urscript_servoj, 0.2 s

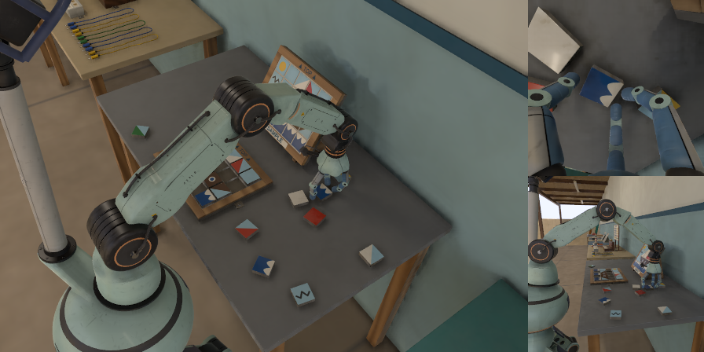R joints 19 45 76 3 51 -3, 555 -194 22, 0 0 -100, 96 -29 0, 50, tips 0 -64 147, 15 9 147, -15 9 147. Torso joints 270. Base. Camera -298 -577 1074, 54 40 -74, 60 -80 1
servoj([0.3249, 0.7852, 1.3300, 0.0558, 0.8922, -0.0603])
rq_move(166)
set_thumb([0.000, -0.064, 0.147])
set_index([0.015, 0.009, 0.147])
set_middle([-0.015, 0.009, 0.147])
set_torso([0.270])
set_base([0.000, 0.000, 0.0000])

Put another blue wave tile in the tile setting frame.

servoj([0.3248, 0.7896, 1.3315, 0.0564, 0.8846, -0.0609])
